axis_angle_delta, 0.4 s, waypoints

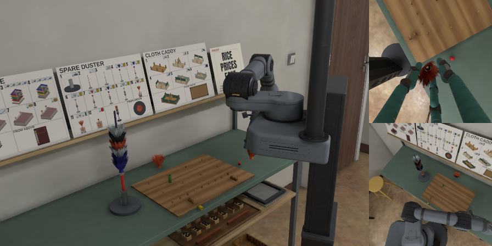R 267 -363 130, 23 22 -95, 96 -21 19, 44. Base. Camera -136 1270 888, 40 -85 -35, -91 -41 -4

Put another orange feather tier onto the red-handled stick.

position: 8.3 6.8 4.9; rotation: -0.22 0.06 -0.97 23.6; gripper: 3.8
base: 0.0 0.0 0.0
